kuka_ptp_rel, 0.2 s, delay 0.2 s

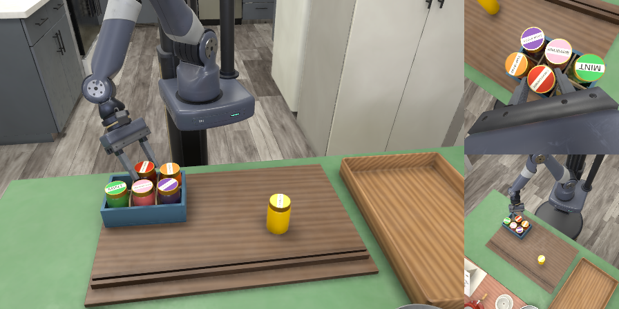R joints 54 42 103 54 45 55, 402 -256 110, 51 28 -82, 48 -88 0, 53. Torso joints 496. Base. Camera 1136 -314 662, -75 31 -58, 38 93 0

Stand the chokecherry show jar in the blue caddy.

PTP_REL {A1 -0.02, A2 0.19, A3 -0.25, A4 0.02, A5 0.19, A6 0.12}
GRIP(43.9)
